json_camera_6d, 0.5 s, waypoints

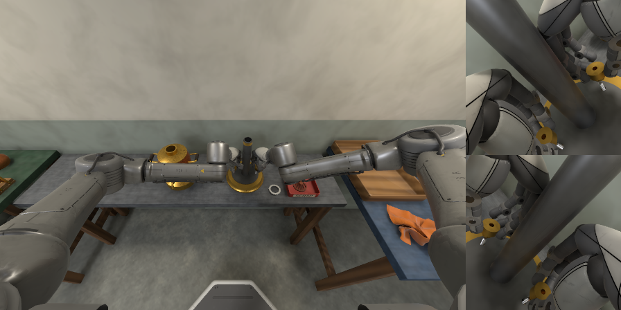R 117 60 783, -2 66 75, -39 -70 60, 16, tips 16 34 134, 25 65 135, 7 67 135, -11 62 131. L 7 60 784, 1 67 74, -39 68 -62, 16, tips 16 -34 134, 26 -65 135, 7 -68 135, -11 -61 131. Base. Head 0 46. Camera 685, 0 -69 -72
{"right": {"position": [0.117, 0.060, 0.783], "rotation": [-0.921, 0.284, -0.267, -0.390, -0.699, 0.600], "gripper": 0.016, "thumb": [0.016, 0.034, 0.134], "index": [0.025, 0.065, 0.135], "middle": [0.007, 0.067, 0.135], "ring": [-0.011, 0.062, 0.131]}, "left": {"position": [0.007, 0.060, 0.784], "rotation": [0.920, 0.282, -0.270, -0.391, 0.683, -0.617], "gripper": 0.016, "thumb": [0.016, -0.034, 0.134], "index": [0.026, -0.065, 0.135], "middle": [0.007, -0.068, 0.135], "ring": [-0.011, -0.061, 0.131]}, "base": [0.000, 0.000, 0.000], "head": [0.000, 0.800]}

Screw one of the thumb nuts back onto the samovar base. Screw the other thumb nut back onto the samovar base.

{"right": {"position": [0.115, 0.067, 0.791], "rotation": [-0.921, 0.285, -0.266, -0.389, -0.700, 0.599], "gripper": 0.002, "thumb": [0.017, 0.047, 0.130], "index": [0.023, 0.056, 0.132], "middle": [0.007, 0.062, 0.133], "ring": [-0.011, 0.062, 0.131]}, "left": {"position": [0.008, 0.069, 0.793], "rotation": [0.921, 0.283, -0.269, -0.390, 0.684, -0.616], "gripper": 0.001, "thumb": [0.017, -0.047, 0.130], "index": [0.024, -0.057, 0.133], "middle": [0.006, -0.063, 0.133], "ring": [-0.011, -0.061, 0.131]}, "base": [0.000, 0.000, 0.001], "head": [0.005, 0.799]}
